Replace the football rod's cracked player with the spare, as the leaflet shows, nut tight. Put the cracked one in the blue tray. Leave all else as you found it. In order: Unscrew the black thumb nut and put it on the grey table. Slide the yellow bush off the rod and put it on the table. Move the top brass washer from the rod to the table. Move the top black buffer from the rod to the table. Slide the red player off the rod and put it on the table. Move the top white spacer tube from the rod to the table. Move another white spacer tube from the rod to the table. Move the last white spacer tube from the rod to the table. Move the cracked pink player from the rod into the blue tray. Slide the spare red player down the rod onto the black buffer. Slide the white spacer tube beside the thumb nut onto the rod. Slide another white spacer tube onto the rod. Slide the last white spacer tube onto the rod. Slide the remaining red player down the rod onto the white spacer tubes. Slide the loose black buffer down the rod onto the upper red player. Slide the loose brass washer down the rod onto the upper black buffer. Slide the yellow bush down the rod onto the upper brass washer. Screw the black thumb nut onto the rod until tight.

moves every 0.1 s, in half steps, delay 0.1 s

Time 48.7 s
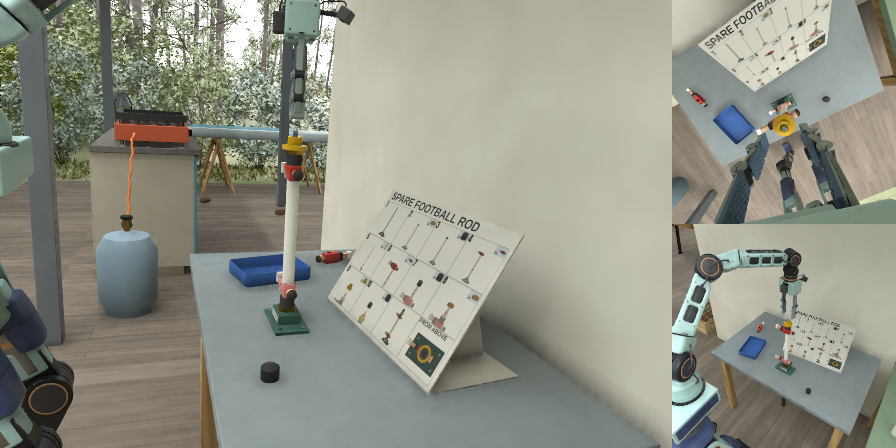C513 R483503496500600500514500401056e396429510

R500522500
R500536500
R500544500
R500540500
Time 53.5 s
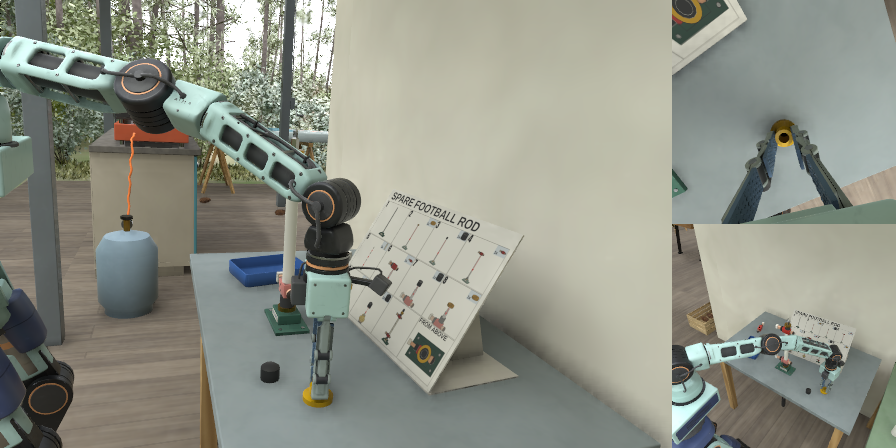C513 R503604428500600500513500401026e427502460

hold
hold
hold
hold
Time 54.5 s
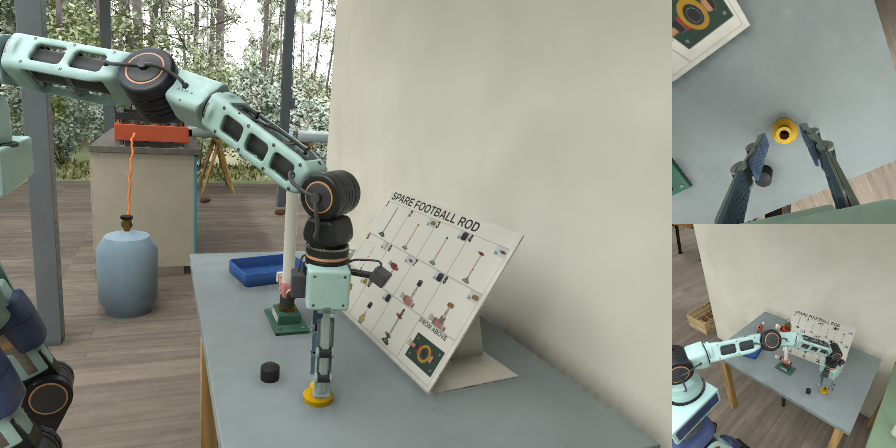C513 R503599429501600500513500401056e428498462

R497396518
R494394527500500502500
R494396531
R493396535
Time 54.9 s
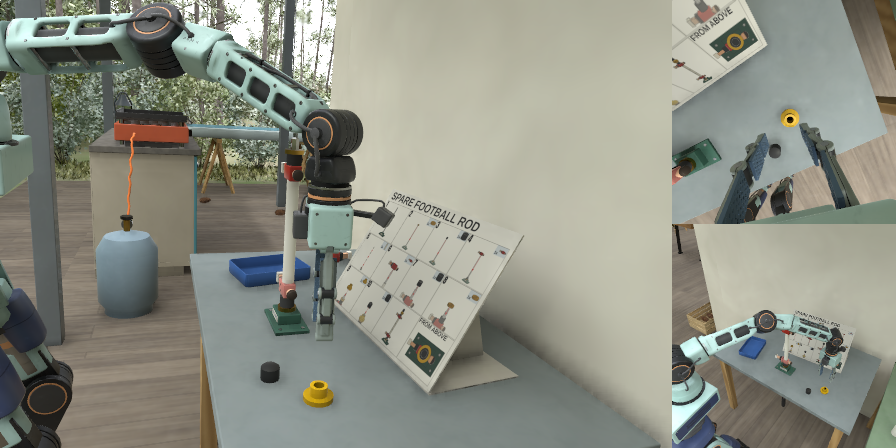C513 R502577433501600500513500401056e429480471

R491396537
R491398537e481438538
R489398539
R489398543
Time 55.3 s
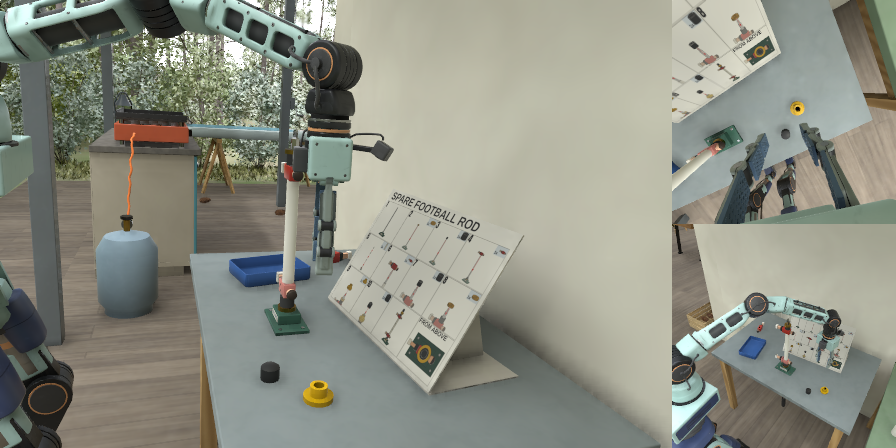C513 R500554441501600500513500401056e425463479

R487396543
R485400545
R485404547
R484406551e472458530
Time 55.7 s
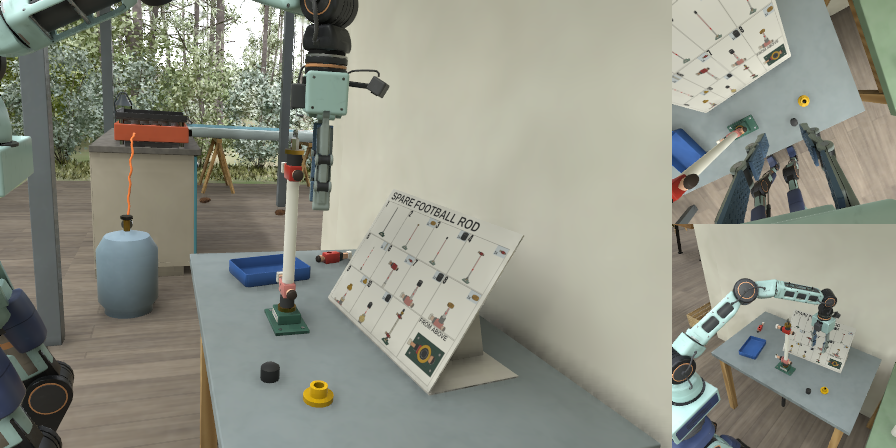C513 R497532451501600500513500401056e419449486

R482408557e470460532
R481412566e468460532
R479420572e464462533
R476432578e463466537
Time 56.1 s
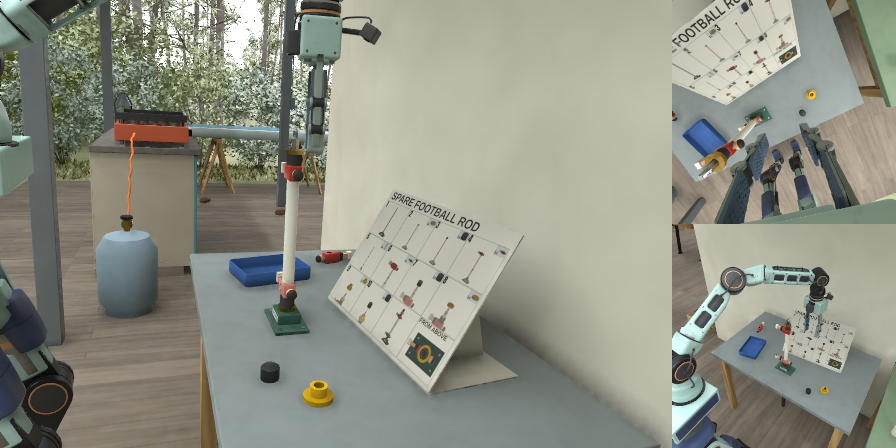C513 R493512464501600500513500401056e411439493

R473450590
R469470599
R471498598
R474520588
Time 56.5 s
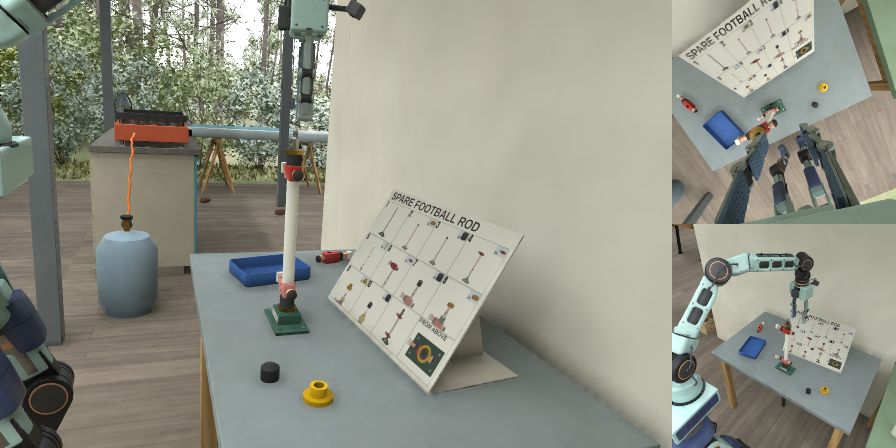C513 R487503484501600500513500401056e402431503

R483526563
R491520537
R495512516
hold
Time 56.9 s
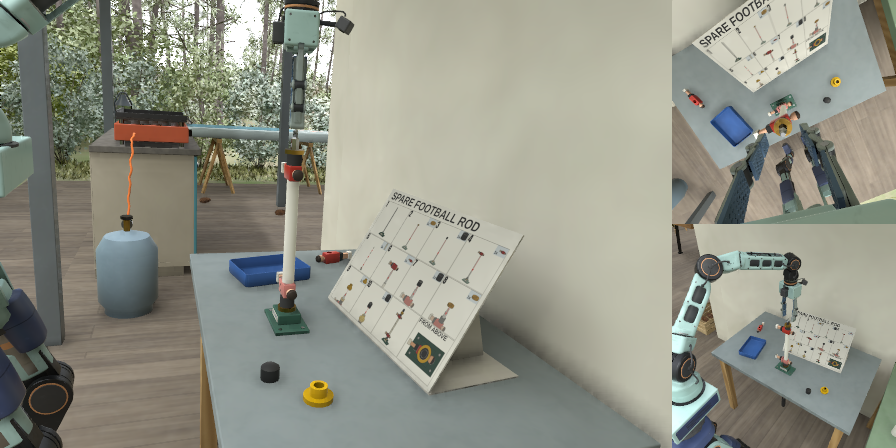C513 R483507496500600500513500401056e397430510

hold
hold
R500508500e503506508
R500520500
R500536502
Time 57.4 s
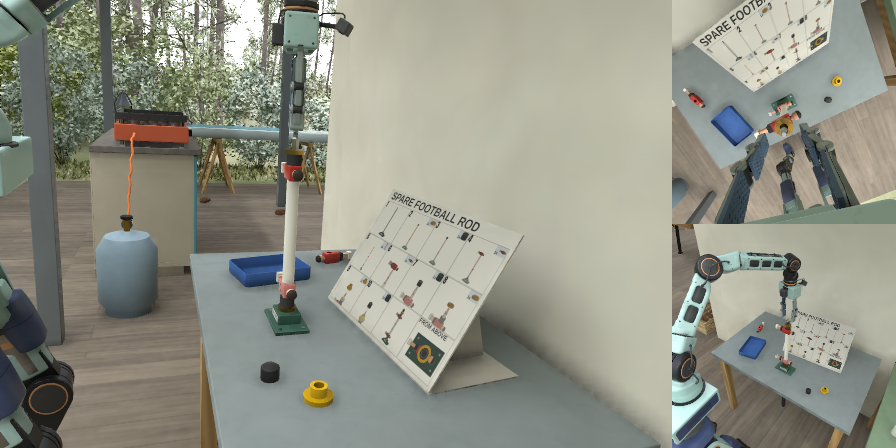C513 R483508496500600500513500401056e397430511

R500546500
R498540500
R500526500
R500514500
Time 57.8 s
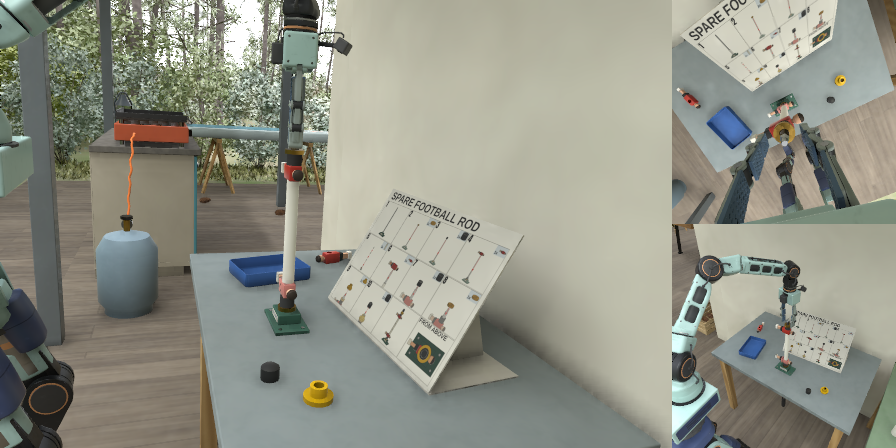C513 R483517496500600500513500401056e398432512

R500508500
hold
hold
R500500500500500500470
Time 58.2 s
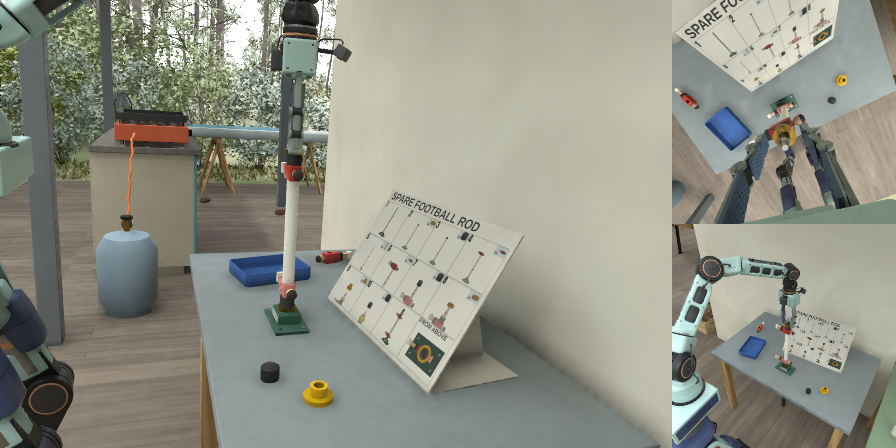C513 R483519496500600500513500401056e398432512

hold
hold
hold
R500500500
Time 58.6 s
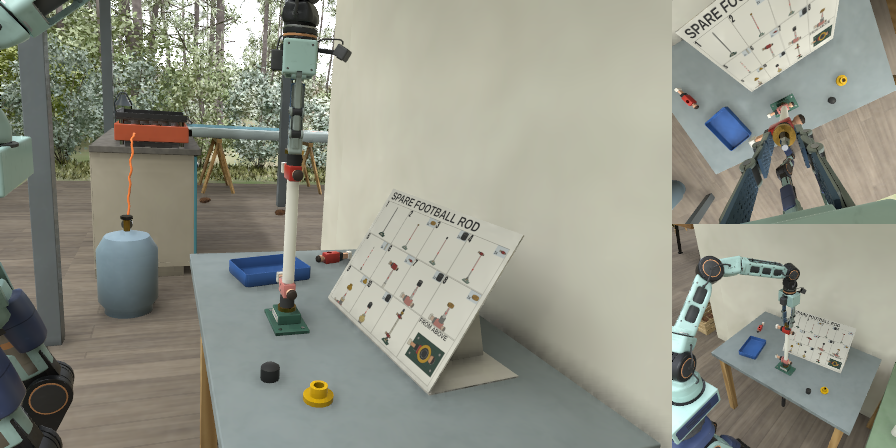C513 R483519496500600500513500401036e398432512

hold
hold
hold
R500486500
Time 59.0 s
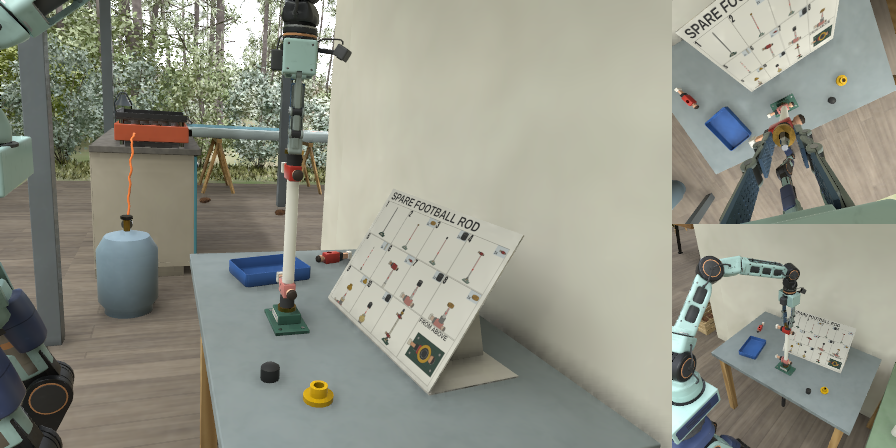C513 R483519496500600500513500401036e398432512

R500468500
R500442500
R500428500
R498440500
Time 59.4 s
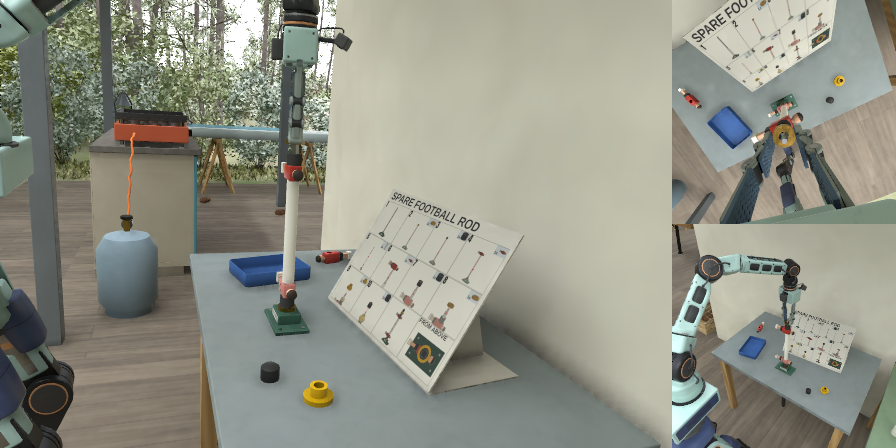C513 R483512496500600500513500401034e397431511

R500460500
R500480500
hold
hold
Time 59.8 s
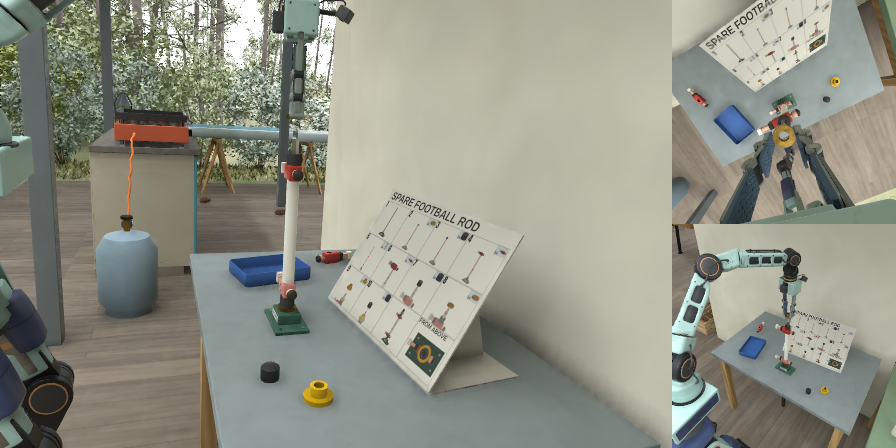C513 R483502496500600500513500401034e396429509

hold
R503500514
R507502534e503512518
R510512559
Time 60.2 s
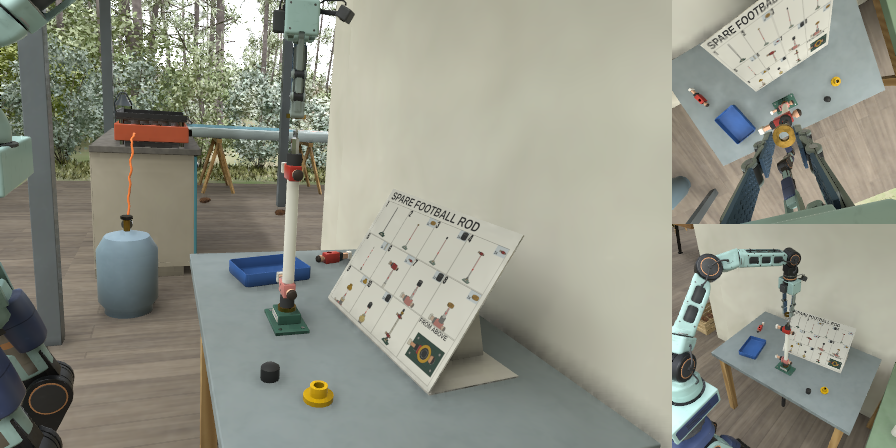C513 R483502498500600500513500401034e396429509

R514524579
R516544583
R516564579
R513580565
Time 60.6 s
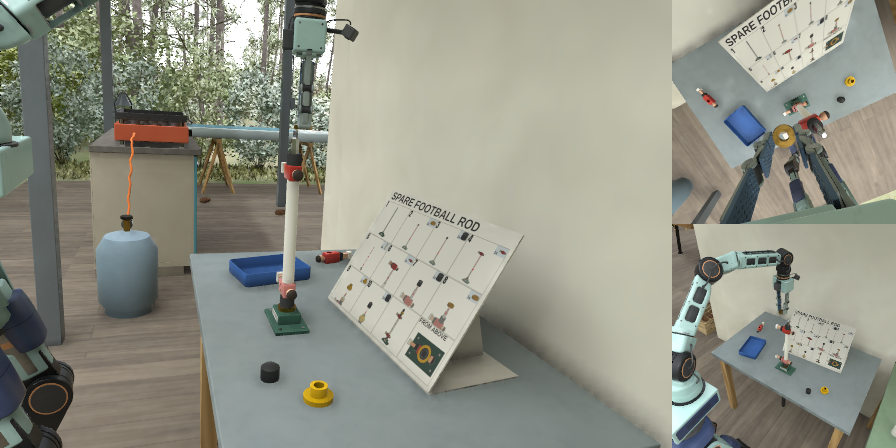C513 R486510515500600500513500401034e398435516

R508590556
R505594546e509540533
R503598538e511544533
R502602532
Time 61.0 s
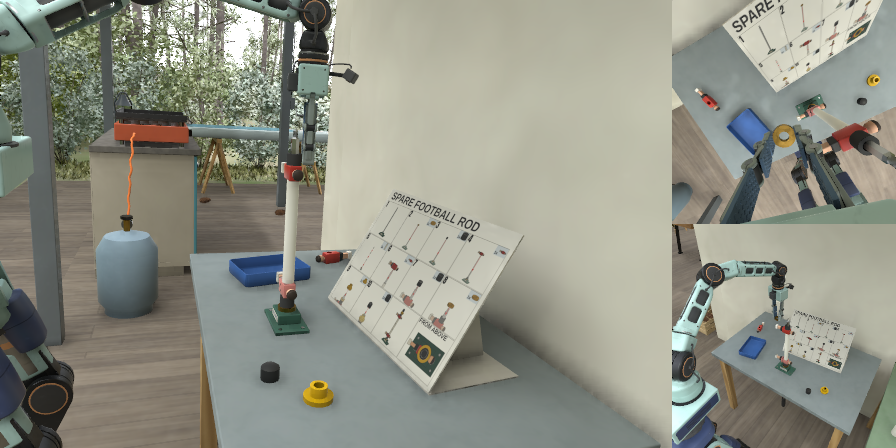C513 R488530526500600500513500401034e401443523

R500602528
R496604524
R494604521
R493602517
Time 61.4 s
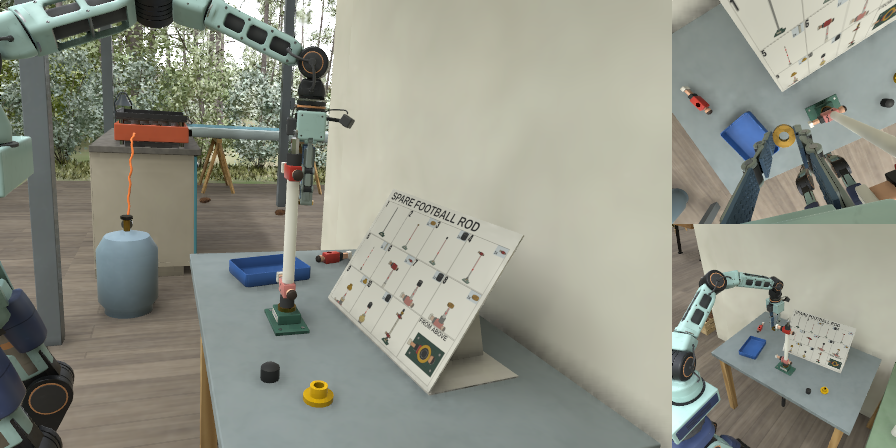C513 R487553532499600500513500401034e404453528

R491602515e509550519
R489606513e509556519
R491604513
R493606511
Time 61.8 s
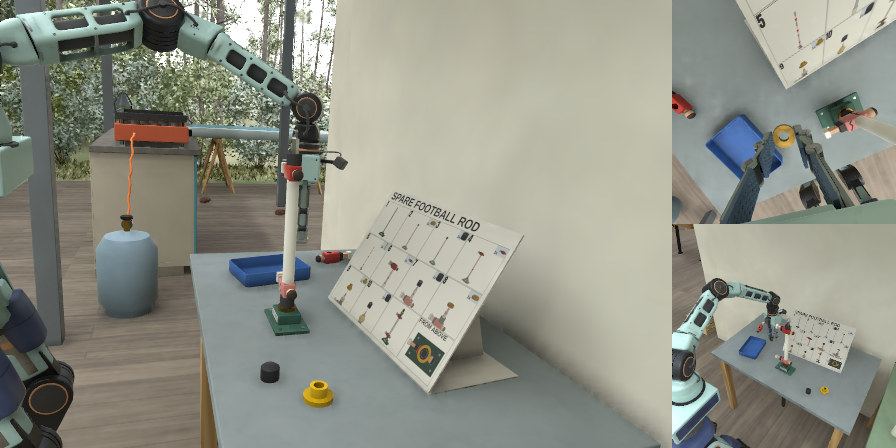C513 R485576536499600500513500401034e407465531

R492604507
R494596504
R496586502
R500562502
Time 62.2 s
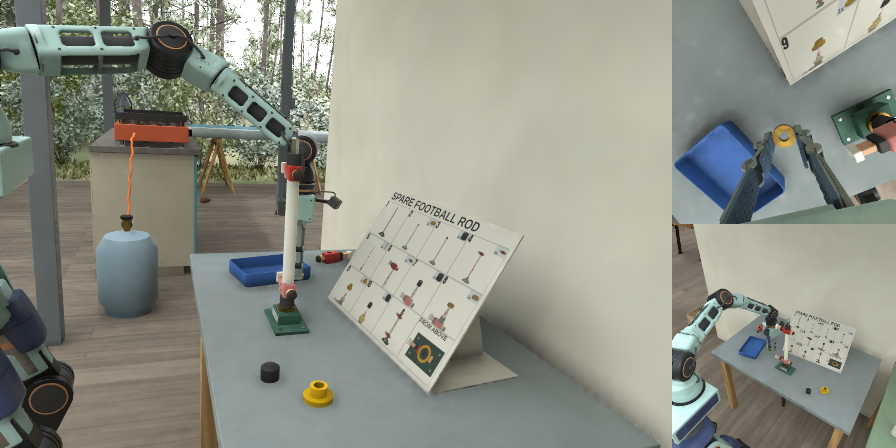C513 R484598537499600500513500401034e410479532

R500540500
R500520500
R500510500500500500522e496512504
R500504500
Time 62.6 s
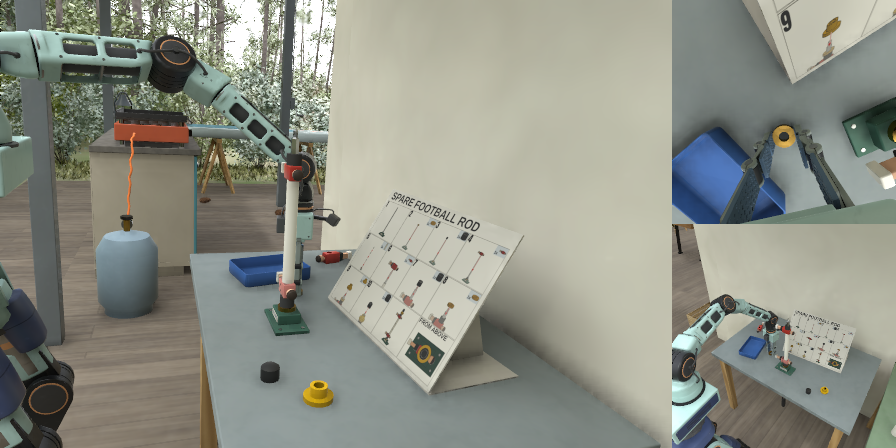C513 R484606537500600500513500401034e412486531

hold
hold
hold
hold
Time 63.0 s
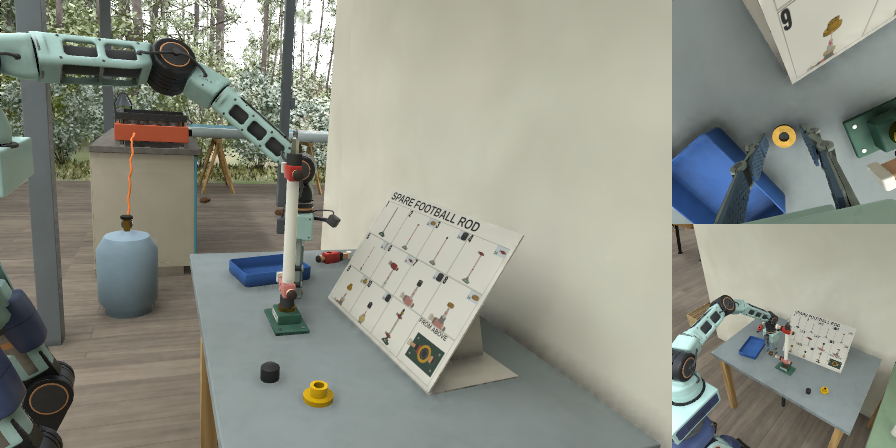C513 R484607537500600500513500401056e412487531

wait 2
R500486500
R500466500
R506438496
R511416491
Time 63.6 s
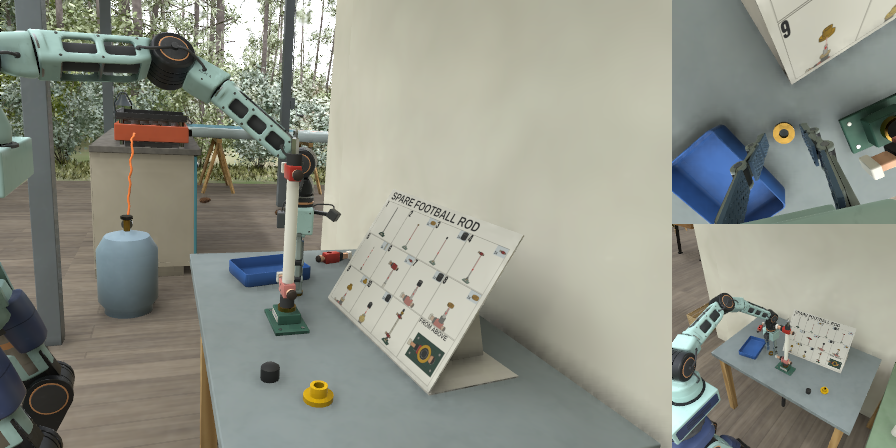C513 R484602537500600500513500401056e411484532

R519404483
R524402474
R530404466e503456480
R531406460e502462478
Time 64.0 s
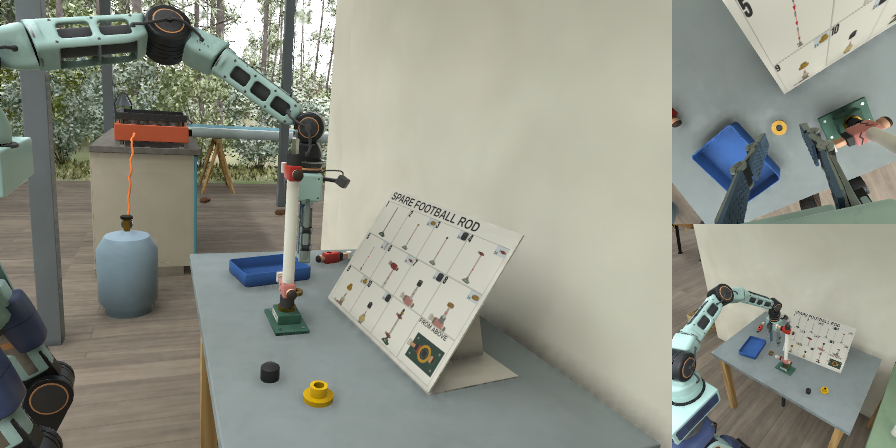C513 R489581532500600500513500401056e411471529

R531408456
R528408452
R526408450
R522410448
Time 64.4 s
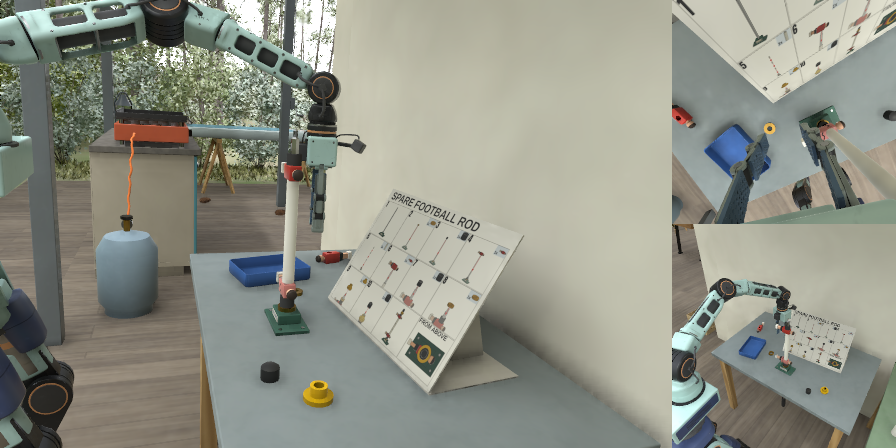C513 R495560522500600500513500401056e412463523

R518408447
R512408443
R502408444e492462475
R492408446
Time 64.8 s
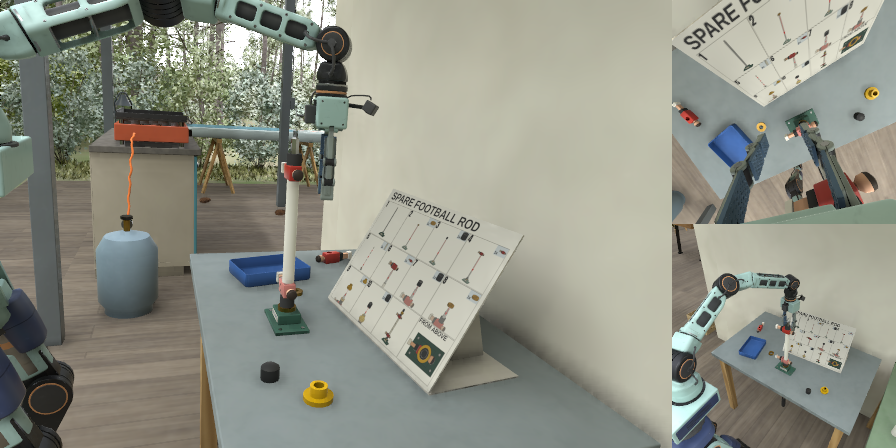C513 R499540510500600500513500401056e413454515

R476412450
R464414451
R449424462
R440438472
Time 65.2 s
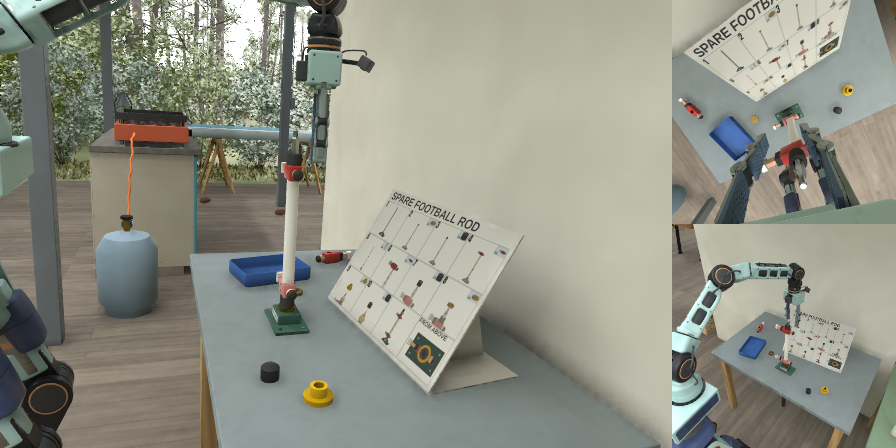C513 R493520499501600501513500401056e407442511

R447458484
R463478493
R482494499
hold
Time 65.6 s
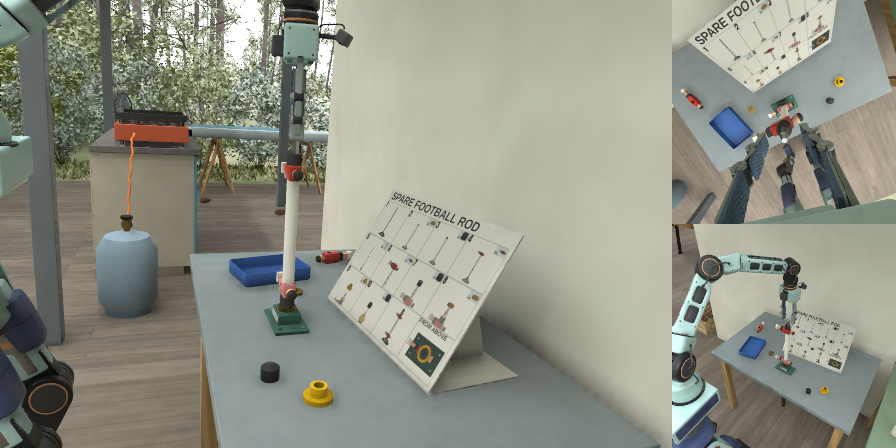C513 R483512496501600500513500401056e397431511

hold
hold
R500508500
R502520500
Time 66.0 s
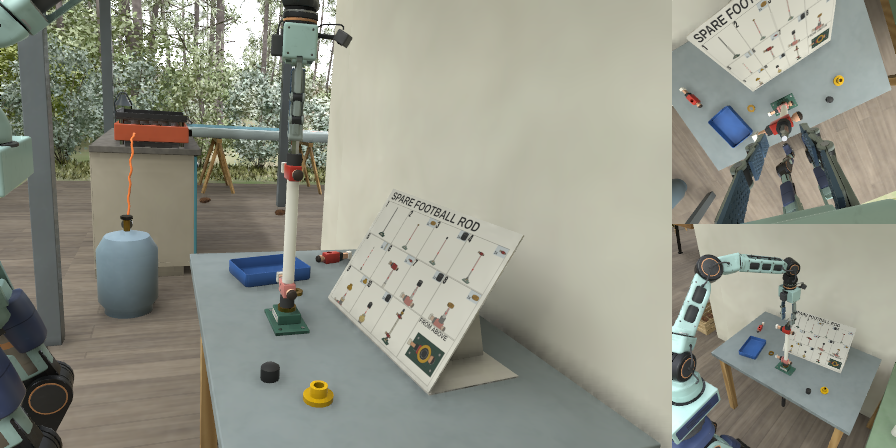C513 R483513496500600500513500401056e397430511

R502536500e507512512
R500546502e507514514
R500540502e505512510
R500526500500500500461
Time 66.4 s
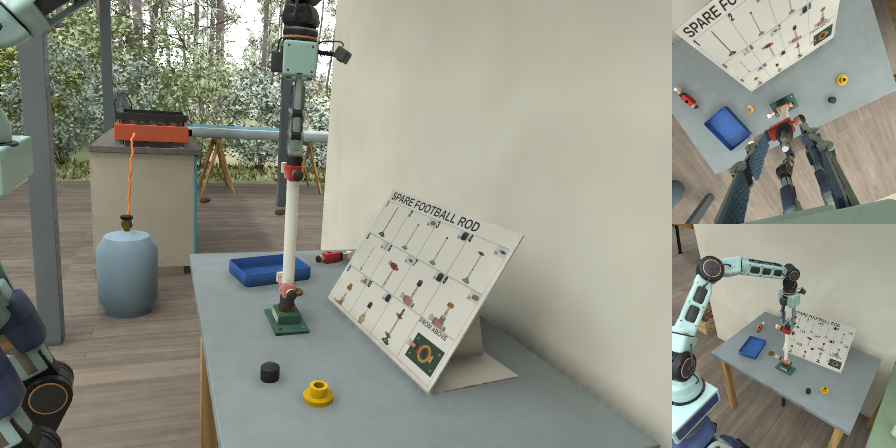C513 R483521497500600500514500401056e398433513

R500514498
R500506500
R500502500
hold
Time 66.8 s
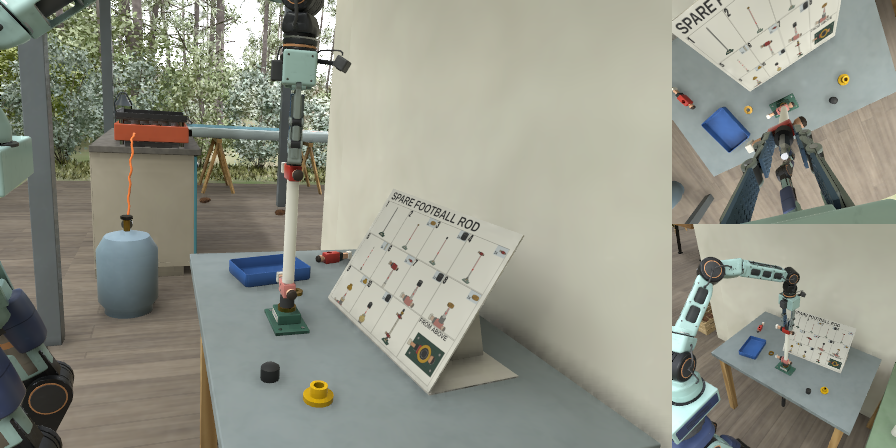C513 R483523496500600500513500401029e399434513

hold
hold
hold
R500490500
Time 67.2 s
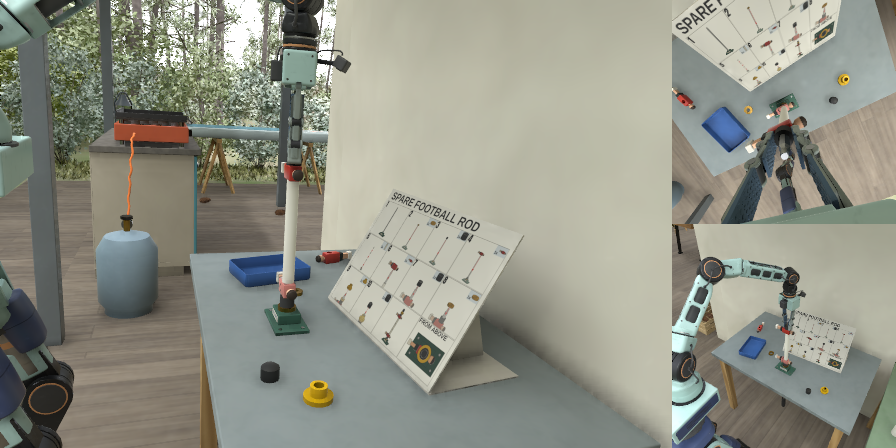C513 R483523496500600500514500401028e399434513

R500476500
R500452500
R500434500
R500426500
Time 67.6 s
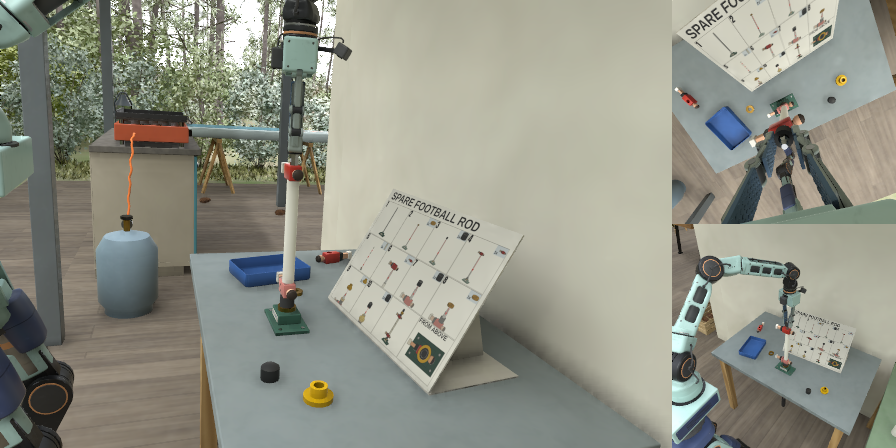C513 R483516496500600500513500401028e398432512

R500428500
R500448500
R498470500
R500486500
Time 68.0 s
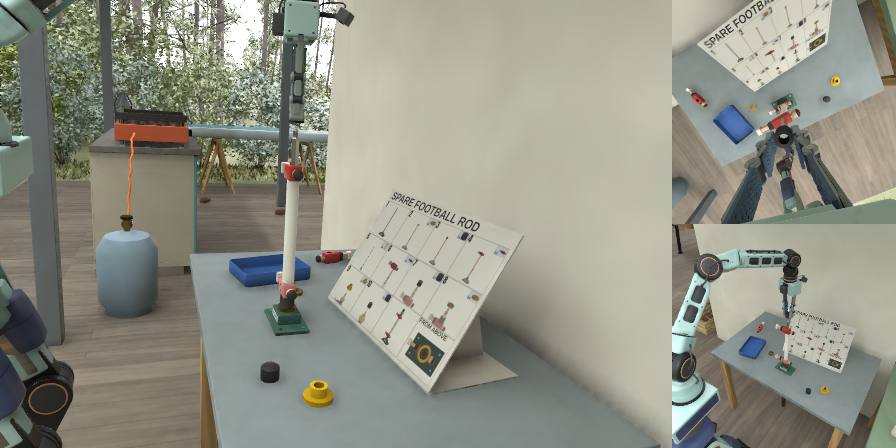C513 R483503496500600500513500401028e396429510

R500496500
hold
hold
R490510495
R477524488e481490511
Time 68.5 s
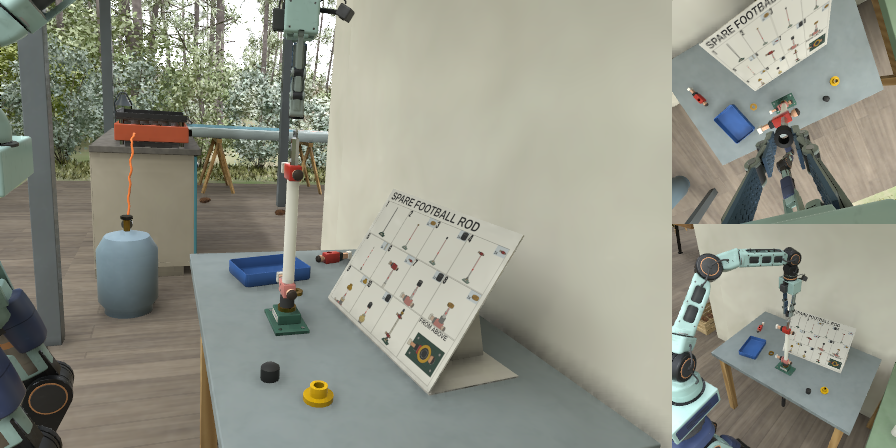C513 R483501496500600500513500401028e396429509

R460546479
R446562472
R437576467
R435584469
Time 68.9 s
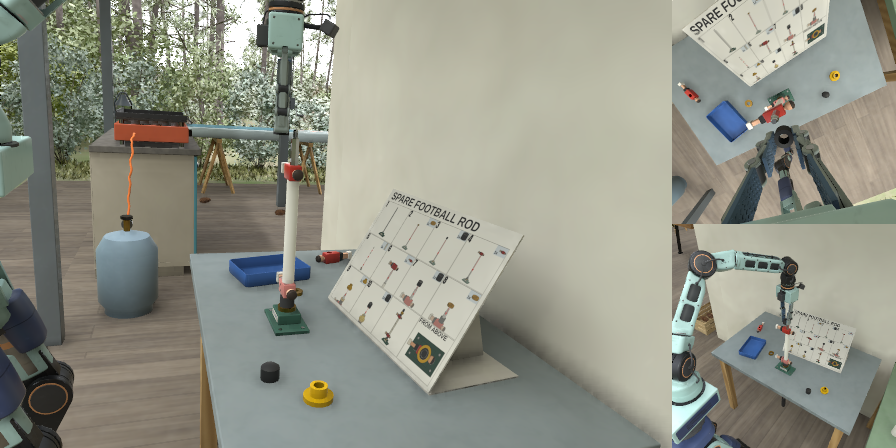C513 R475511492500600500513500401028e391425511

R440590472
R444594478e495500508
R453596483e505510512
R459602491e517518511
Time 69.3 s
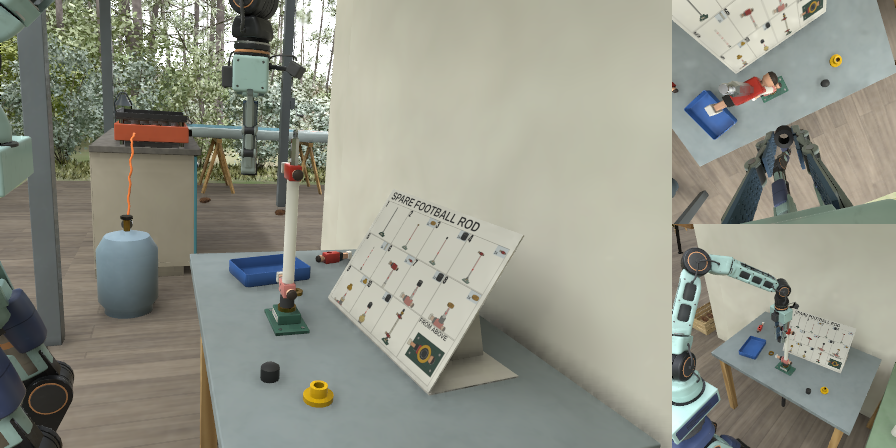C513 R462531486500600501514501401028e387422511

R470604500e527526512
R481606509e535534513
R491606519e541544515
R500606526e545552517
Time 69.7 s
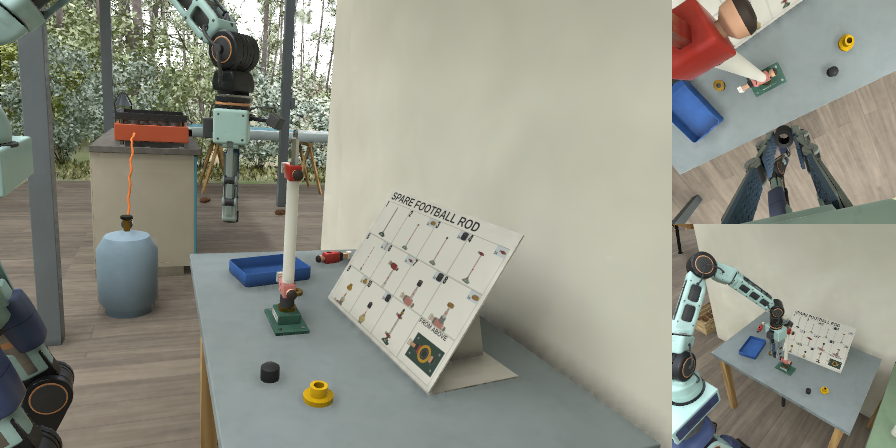C513 R455554485499600500514500401028e393428514

R506606532e545560517
R511606533e545564515
R508606529e545564509
R504604522e542564503
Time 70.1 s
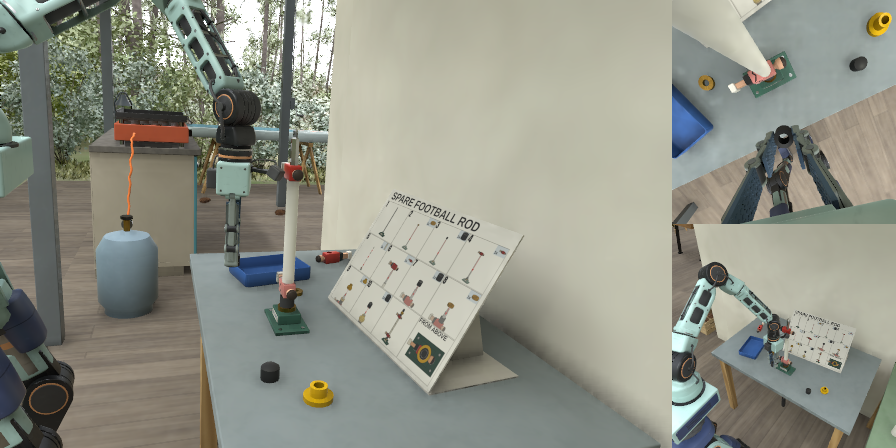C513 R455578492499600500513500401028e403442518

R497600512e540562497
R494590504e535556489
R496566502e525540488
R500540500e516526493
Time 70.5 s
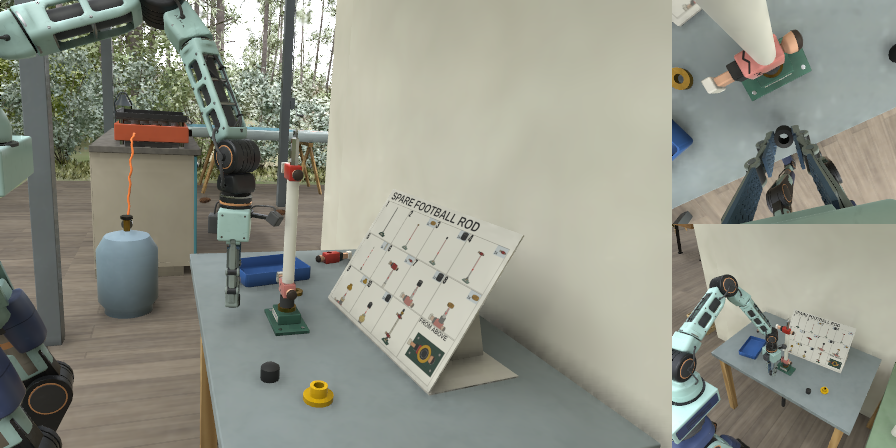C513 R455600495499600500513500401028e413457518

R500520500
R500512500500500498528
hold
hold
